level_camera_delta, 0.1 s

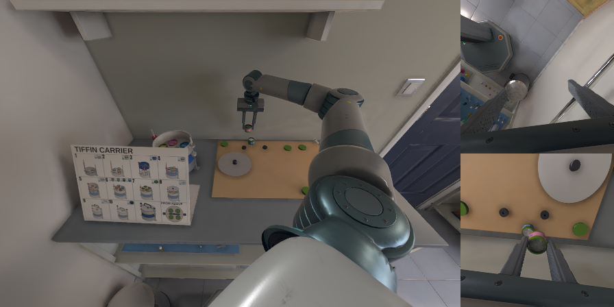R 101 455 743, 2 98 19, -100 0 7, 39. L -497 269 -368, 0 100 0, -71 0 -70, 128. Base. Head -45 41. Camera 1463, 0 66 75, 100 0 0

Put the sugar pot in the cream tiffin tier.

R440461484500499500498 L500500500500500500500 B500500500
